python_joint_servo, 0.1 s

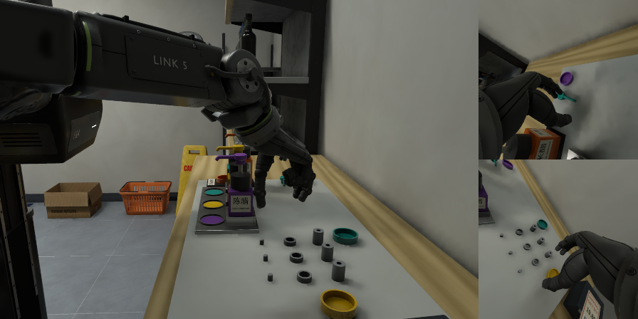R joints 119 74 -122 116 81 -48 24, 501 -291 1035, 0 0 -100, 93 38 1, 59, tips 13 3 104, 20 75 105, 5 75 105, -8 33 55, -18 32 50. L joints 111 27 -132 91 71 -67 110, 609 199 976, -1 0 -100, -76 -65 1, 42, tips 12 -12 105, 20 -66 106, 5 -67 106, -8 -34 55, -18 -32 50. Torso joints 748. Base. Camera 379 -780 1217, 11 96 -24, 99 -11 0
right.servo_j([2.076, 1.300, -2.134, 2.031, 1.406, -0.832, 0.411])
right.gripper.move(0.059)
right.move_thumb(0.013, 0.003, 0.104)
right.move_index(0.020, 0.075, 0.105)
right.move_middle(0.005, 0.075, 0.105)
right.move_ring(-0.008, 0.033, 0.055)
right.move_little(-0.018, 0.032, 0.050)
left.servo_j([1.942, 0.466, -2.305, 1.581, 1.243, -1.166, 1.926])
left.gripper.move(0.042)
left.move_thumb(0.012, -0.012, 0.105)
left.move_index(0.020, -0.066, 0.106)
left.move_middle(0.005, -0.067, 0.106)
left.move_ring(-0.008, -0.034, 0.055)
left.move_little(-0.018, -0.032, 0.050)
torso.move(0.748)
base.move(0.000, 0.000, 0.000)

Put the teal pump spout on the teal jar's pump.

right.gripper.move(0.060)
right.move_middle(0.005, 0.074, 0.105)
right.move_little(-0.017, 0.032, 0.050)
left.servo_j([1.807, 0.557, -2.228, 1.449, 1.134, -1.105, 1.783])
